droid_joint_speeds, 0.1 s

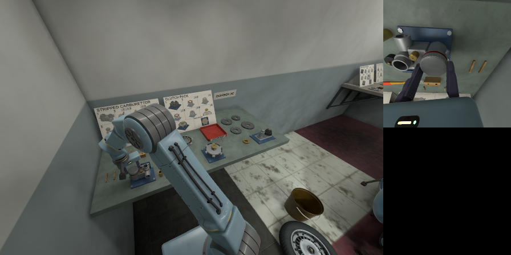R joints -32 37 3 95 -18 56 6, 505 305 900, 0 0 -100, -27 96 0, 50. Torso joints 465. Camera 21 151 1467, 74 -31 -60, -38 -92 0

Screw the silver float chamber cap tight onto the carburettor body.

[-0.30, 0.09, -0.54, -0.15, 0.41, 0.10, 1.63, 0.43, 0.000]
